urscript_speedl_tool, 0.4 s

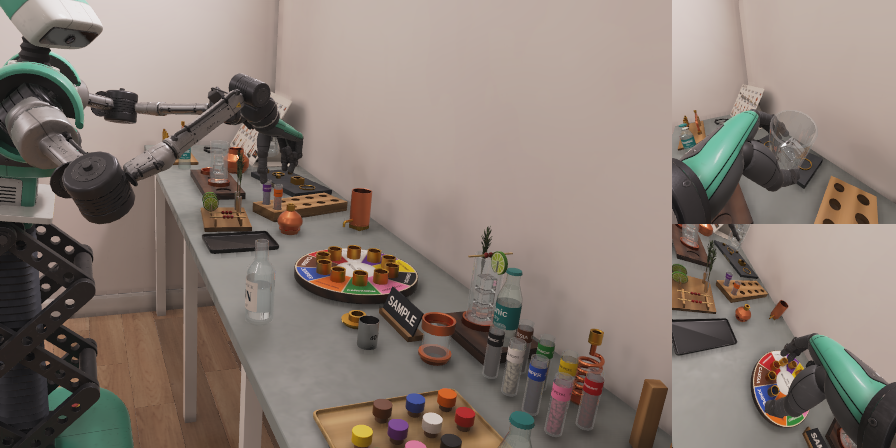R -106 313 1332, 5 99 11, 50 -12 86, 74, tips 15 2 124, 24 91 126, 7 91 126, -10 40 66, -21 39 59. L -180 330 1946, 66 67 34, 5 42 -91, 53, tips 15 -14 124, 23 -81 125, 6 -82 125, -10 -43 56, -22 -42 51. Base. Camera 568, 2 30 95, 100 -7 0

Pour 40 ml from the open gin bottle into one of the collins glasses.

speedl(in_tool([-0.094, -0.098, 0.004, 0.24, -0.06, 0.14]), a=5) # right
rq_move(58) # right
set_thumb([0.000, 0.000, 0.000]) # right
set_index([0.000, 0.000, 0.000]) # right
set_middle([0.000, 0.000, 0.000]) # right
set_ring([0.000, 0.000, 0.000]) # right
set_little([0.000, 0.000, 0.000]) # right
speedl(in_tool([-0.147, -0.197, 0.009, 0.16, -0.10, -0.56]), a=5) # left
rq_move(154) # left
set_thumb([0.000, 0.000, 0.000]) # left
set_index([0.000, 0.000, 0.000]) # left
set_middle([0.000, 0.000, 0.000]) # left
set_ring([0.000, 0.000, 0.000]) # left
set_little([0.000, 0.000, 0.000]) # left
set_base([0.000, 0.000, 0.000])
